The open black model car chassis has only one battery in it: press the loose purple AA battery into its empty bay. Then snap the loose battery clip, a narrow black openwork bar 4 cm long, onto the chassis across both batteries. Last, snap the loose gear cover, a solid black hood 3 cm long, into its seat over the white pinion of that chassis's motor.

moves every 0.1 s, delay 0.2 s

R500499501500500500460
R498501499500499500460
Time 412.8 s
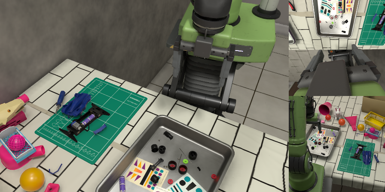C543 R530599369500600500405500531094e541492412

R494504497499499500460
R487511492498497500500
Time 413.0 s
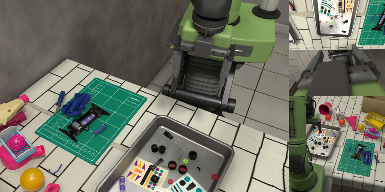C543 R530600369500600500405500531094e541492412

R481518486498495501460
R474524480497493501460
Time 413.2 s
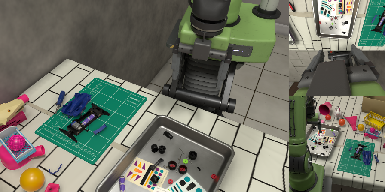C543 R528601368500600499405500530083e540493411

R469529477496492501460
R466531475495492502473
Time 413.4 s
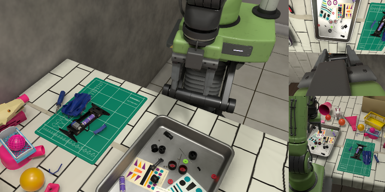C543 R524606364499600498403500526054e538496407

R466532474495491502500
R466532474496491502500
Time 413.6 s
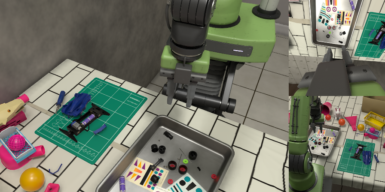C543 R517612359499600495402500520025e534501402

R466532474496491502500
R466532474495491502500
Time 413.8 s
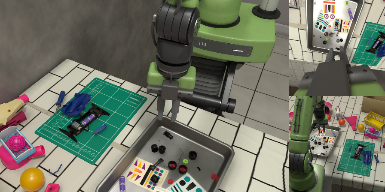C543 R510619353498600492401499513020e529508397

R466531473495491503500
R466531474495491503500
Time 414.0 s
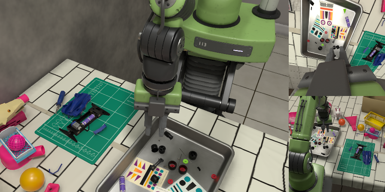C543 R503626348498599490400498507020e525515392

R468532475495491503500
R475532480496492502500
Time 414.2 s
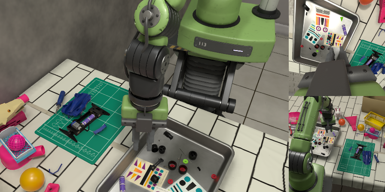C543 R496633342496599486400496501020e521524389

R484531485498493502500
R492525491
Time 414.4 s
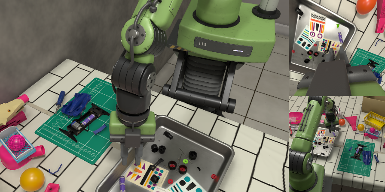C543 R490640337496598483400495495020e517533386

R498518495499498501500
R500509498
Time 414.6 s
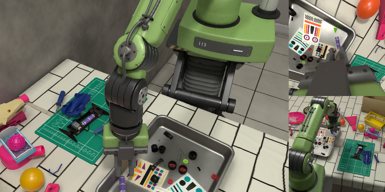C543 R487647334496598483401494490020e515541385

hold
hold
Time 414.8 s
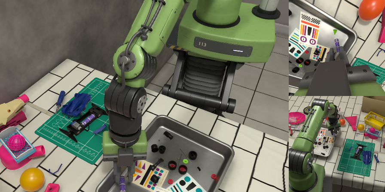C543 R487650333495598482401493489020e514546384

R500499501
hold
hold
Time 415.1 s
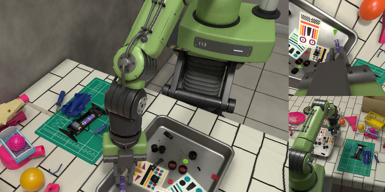C543 R487650333495598482401493489020e514547384

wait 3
R501497501
hold
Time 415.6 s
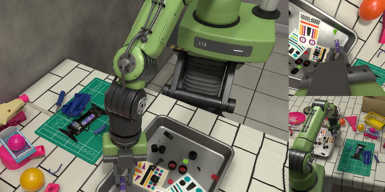C543 R487650333495598482401493489020e514547384

hold
R500499501
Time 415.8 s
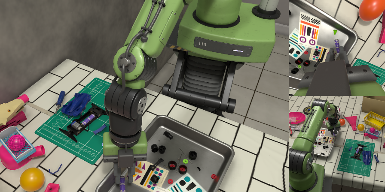C543 R487650333495598482401493489020e514547384

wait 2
R499502500
R499506499
R499509499
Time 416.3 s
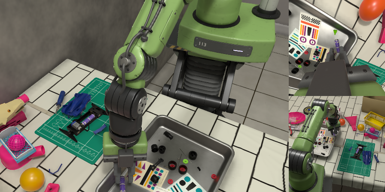C543 R487650333495598482401493489020e514546384

R499509499
R500508500
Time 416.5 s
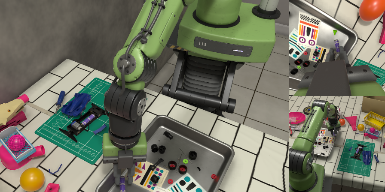C543 R486651333495598482401493489020e514548383

R500506499
hold
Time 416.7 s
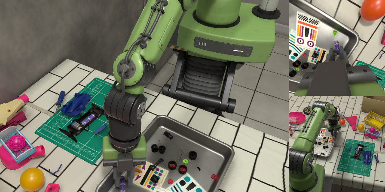C543 R486654333495598482401493489020e514550383

hold
R500498501500500500489
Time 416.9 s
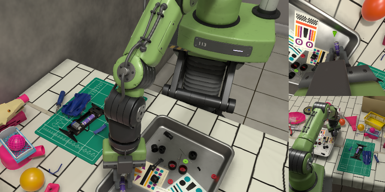C543 R486655332495598482401493489020e514552383

hold
hold
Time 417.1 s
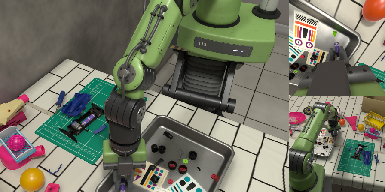C543 R486656332495598482401493489020e514552383

hold
hold
hold
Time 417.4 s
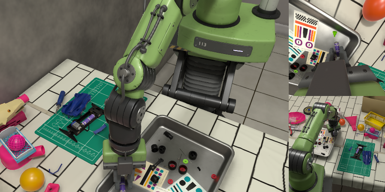C543 R486656332495598482401493489014e514552383

hold
R500499501500500500495
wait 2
R500493501500501500500
R500486502500504500500
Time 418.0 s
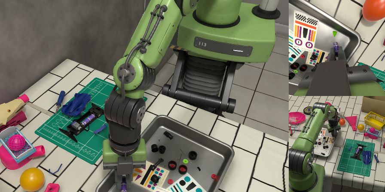C543 R486656332495598482401493489013e514552383

R501479503499514498500
R501476504498525495500
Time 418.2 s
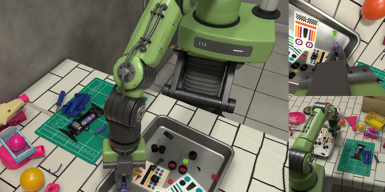C543 R486654332495598482401493490013e514552383

R500474505498533494500
R499475506499535493500
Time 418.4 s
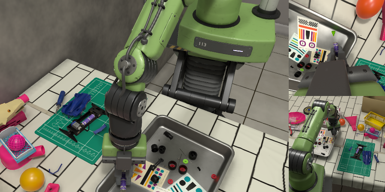C543 R486650333495598482400495503013e514548383

R497478508499536493500
R494482511499536493500
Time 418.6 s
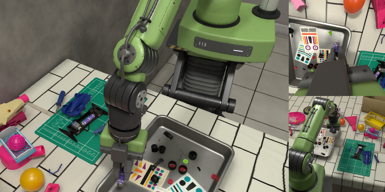C543 R486645334495598482404500527013e513543385

R492487515500536493500
R490492519500535493500
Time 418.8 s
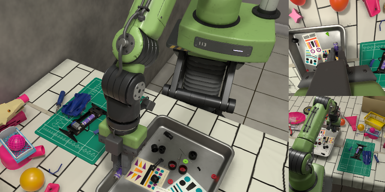C543 R486641335495598482414505551013e512539387

R487496522501536494500
R486499524501536494500
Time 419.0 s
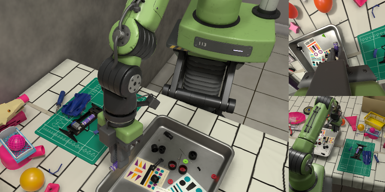C543 R484638339496599483430509571013e510536390

R485499523501535494500
R485499524501535495500
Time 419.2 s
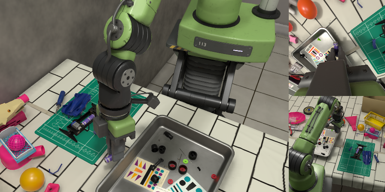C543 R481638343496599485451511587013e507535393

R485499524501536495500
R486499524501536495500
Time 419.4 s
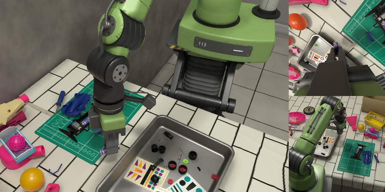C543 R478638348497599487475512596013e504535396

R486499524501536495500
R486500524501536496500
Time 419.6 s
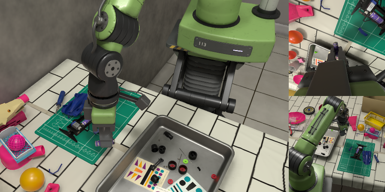C543 R475638353497599488502512599013e501534399

R486500524502536496500
R486499523502536496500
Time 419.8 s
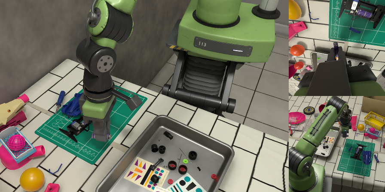C543 R471638358498599490528511596013e498534402

R485499523501536497500
R485499524501536497500
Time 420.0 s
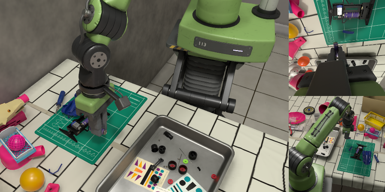C543 R468638362498600492551508585013e495534405

R486499524502536497500
R486499524502536498500
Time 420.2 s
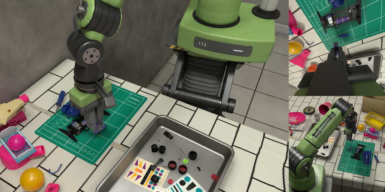C543 R465639367498600493572506569013e493535408

R486500524502536498500
R486500524502536498500
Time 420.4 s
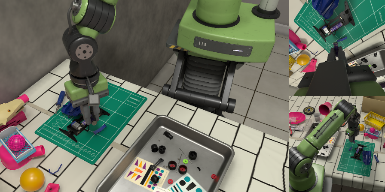C543 R462638372499600495588503548013e490535411

R487500523502536499500
R488501521502536499500
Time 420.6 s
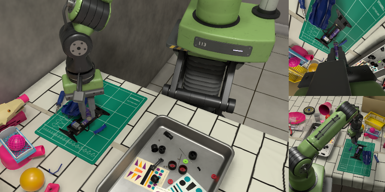C543 R459639377499600496597501524013e488536415

R489505518502536499500
R492510515502536499500
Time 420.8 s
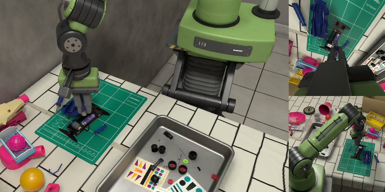C543 R456639381499600498600501498013e487537417

R495515509501534500500
R498518506500530500500
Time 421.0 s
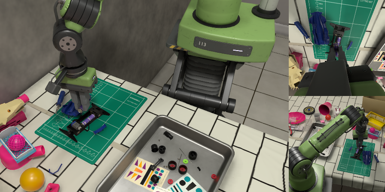C543 R454641385500600499596500472013e485539420

R499517503500519501500
R500513501500508501500
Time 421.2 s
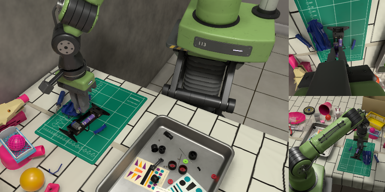C543 R453644386500600500587500450013e483542421

R501507500
hold
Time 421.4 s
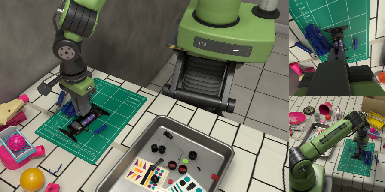C543 R453648387500600500580500440013e482546421

hold
hold
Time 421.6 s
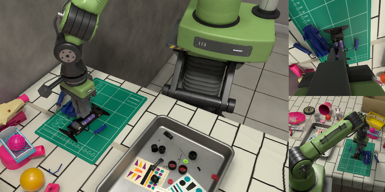C543 R453649387500600500580500440013e482547421

hold
R500502500
R500505500500500499500
R500507501
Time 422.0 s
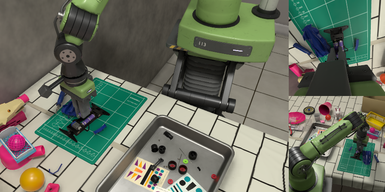C543 R453649387500600500580500440013e482547421

R500505501
R502503501
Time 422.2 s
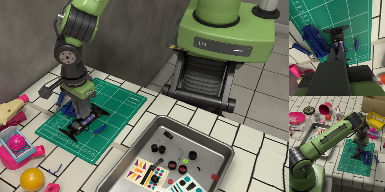C543 R453651387500600500580500440013e482549420

hold
hold
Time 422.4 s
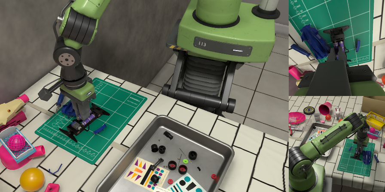C543 R452652387501600500580499440013e482550420

R501499501500500500510
R501499501500500500506
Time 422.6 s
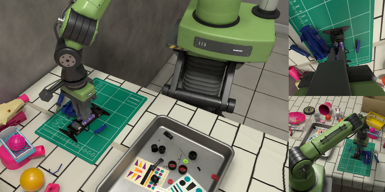C543 R453653387501600500580499440013e482550420

hold
hold
R500497501
